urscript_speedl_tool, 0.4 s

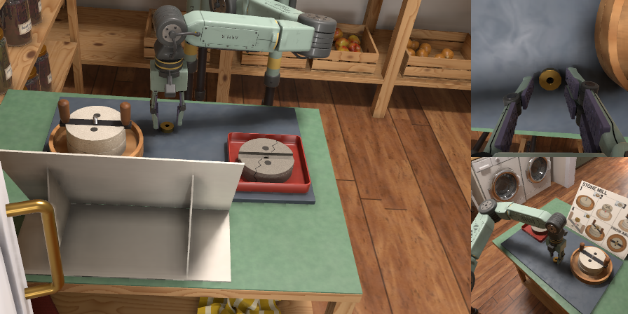R -86 834 1136, 0 100 0, -99 0 -13, 44. Camera 886, 6 64 77, 100 -10 0

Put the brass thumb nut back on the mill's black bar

speedl(in_tool([0.001, 0.000, 0.045, -0.01, 0.00, 0.07]), a=5)
rq_move(162)
